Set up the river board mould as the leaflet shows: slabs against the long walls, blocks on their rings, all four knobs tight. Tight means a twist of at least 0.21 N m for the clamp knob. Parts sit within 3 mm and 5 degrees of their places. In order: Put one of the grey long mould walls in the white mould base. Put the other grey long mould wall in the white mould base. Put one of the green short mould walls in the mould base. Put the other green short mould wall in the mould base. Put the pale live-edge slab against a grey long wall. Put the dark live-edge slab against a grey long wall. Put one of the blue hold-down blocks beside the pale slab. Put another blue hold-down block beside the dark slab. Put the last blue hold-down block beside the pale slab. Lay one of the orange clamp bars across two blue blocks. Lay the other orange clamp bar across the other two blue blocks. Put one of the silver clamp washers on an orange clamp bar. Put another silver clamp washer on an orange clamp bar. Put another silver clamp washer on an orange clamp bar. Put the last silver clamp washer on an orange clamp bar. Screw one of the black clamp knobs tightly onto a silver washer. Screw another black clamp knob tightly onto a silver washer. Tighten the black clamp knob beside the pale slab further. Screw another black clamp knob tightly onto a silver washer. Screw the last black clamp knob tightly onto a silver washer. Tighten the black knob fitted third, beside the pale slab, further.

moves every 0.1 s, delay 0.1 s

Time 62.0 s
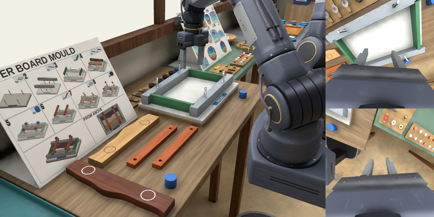C527 R609588586500600500502500600036e640499520 L526600527500600500585500552068e547516455

L468499454500520500500
L468499454500520500500e486489469
L468499455500519500500e487492470
L468499455500519500500
L468499455500519501500
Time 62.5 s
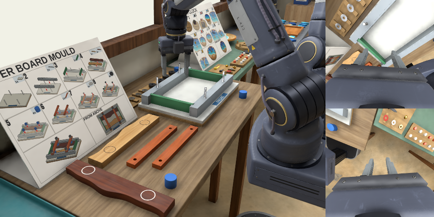C527 R609588586500600500502500600036e640499520 L510600504501600501598499520068e538509438

L468499454499520501500
L469499455499519500500
L469499455500519500500
L469500455500519500500
L468500454500520500500
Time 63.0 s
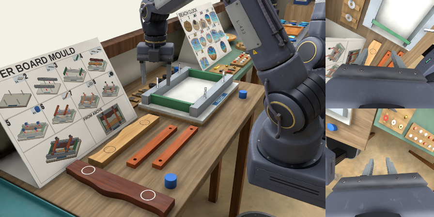C527 R609588586500600500502500600036e640499520 L494600482500600500599500486068e532508422

L469505456500519500500
L471512458500518501500
L477527467499514501500
L483539476499510500500
L492541487500506500500
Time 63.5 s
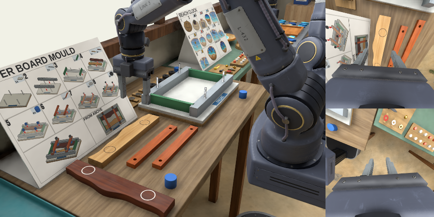C527 R609588585500600500502500600036e640499520 L479605460500600500589500455068e527510411

L498534494
L501520499
L500508500
L500502499
hold
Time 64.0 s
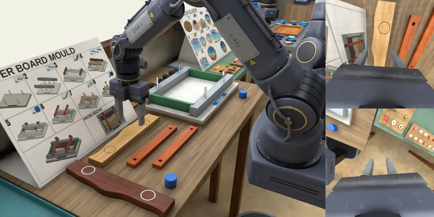C527 R609588585500600500502500600036e640499520 L477620457500600500587500450068e521514413

hold
L501500500
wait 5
L501499500
hold
hold
hold
L500505500
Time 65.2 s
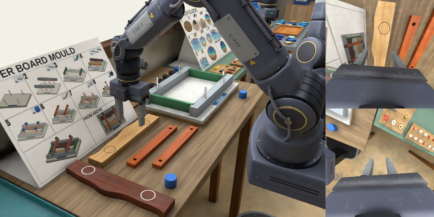C527 R609588585500600500502500600036e640499520 L477620457500600500587500451068e521514413

L501511501
L501517501
L501520500
L501519500
L501514499
